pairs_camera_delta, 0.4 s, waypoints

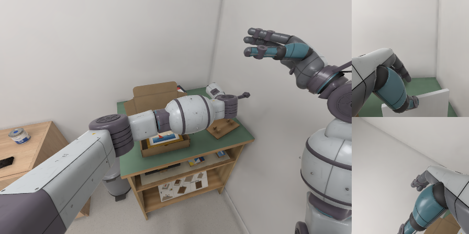R 201 -196 401, -93 -32 19, 36 -65 67, 119, tips 21 -14 152, 30 130 154, 6 130 155. L 226 -114 861, 27 16 95, 52 81 -28, 24, tips 21 -27 153, 22 -89 154, 9 -54 93. Base. Head -3 42. Camera 1547, 0 -74 -67

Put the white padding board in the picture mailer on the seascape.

R: position x=-1 y=+0 z=+0 thumb thumb_x=+0 thumb_y=+0 thumb_z=+0 index index_x=+0 index_y=+0 index_z=+0 middle middle_x=+0 middle_y=+0 middle_z=+0 | L: position x=+8 y=+14 z=+27 rotation rx=-0.2 ry=+0.3 rz=-0.3 grip=-6 thumb thumb_x=+0 thumb_y=-6 thumb_z=+0 index index_x=+0 index_y=+4 index_z=+0 middle middle_x=+0 middle_y=+0 middle_z=+0 | base forward=+0 left=+0 turn_left=+0.0
